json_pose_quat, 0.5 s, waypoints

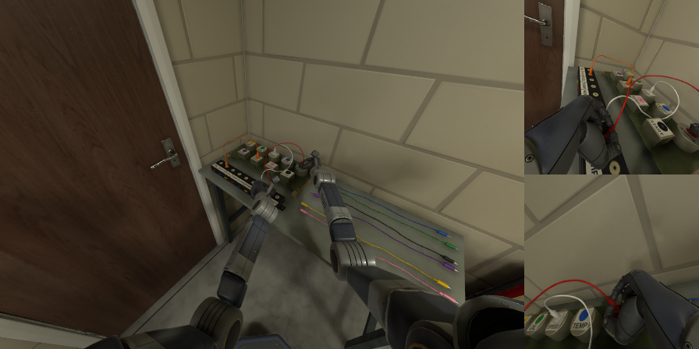R 812 -271 82, 73 51 -45, 58 -82 2, 3, tips 18 34 106, 18 58 108, 7 45 63, -10 43 56, -22 42 51. L 669 -86 61, 59 -56 -58, -71 -71 -3, 3, tips 18 -33 107, 19 -57 108, 7 -45 63, -10 -43 56, -22 -41 51. Base. Camera 119 -9 625, 75 -6 -66, -8 -100 0
{"right": {"position": [0.812, -0.271, 0.082], "rotation": [0.149, -0.809, -0.265, -0.503], "gripper": 0.003, "thumb": [0.018, 0.034, 0.106], "index": [0.018, 0.058, 0.108], "middle": [0.007, 0.045, 0.063], "ring": [-0.010, 0.043, 0.056], "little": [-0.022, 0.042, 0.051]}, "left": {"position": [0.669, -0.086, 0.061], "rotation": [0.163, 0.818, -0.345, 0.430], "gripper": 0.003, "thumb": [0.018, -0.033, 0.107], "index": [0.019, -0.057, 0.108], "middle": [0.007, -0.045, 0.063], "ring": [-0.010, -0.043, 0.056], "little": [-0.022, -0.041, 0.051]}, "base": [0.000, 0.000, 0.000]}

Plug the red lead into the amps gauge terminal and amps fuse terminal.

{"right": {"position": [0.810, -0.272, 0.097], "rotation": [0.130, -0.860, -0.275, -0.409], "gripper": 0.006, "thumb": [0.018, 0.031, 0.106], "index": [0.018, 0.062, 0.108], "middle": [0.007, 0.043, 0.070], "ring": [-0.010, 0.041, 0.063], "little": [-0.021, 0.040, 0.056]}, "left": {"position": [0.668, -0.088, 0.072], "rotation": [0.164, 0.833, -0.345, 0.399], "gripper": 0.006, "thumb": [0.018, -0.031, 0.107], "index": [0.018, -0.062, 0.108], "middle": [0.007, -0.042, 0.072], "ring": [-0.010, -0.041, 0.064], "little": [-0.022, -0.039, 0.057]}}
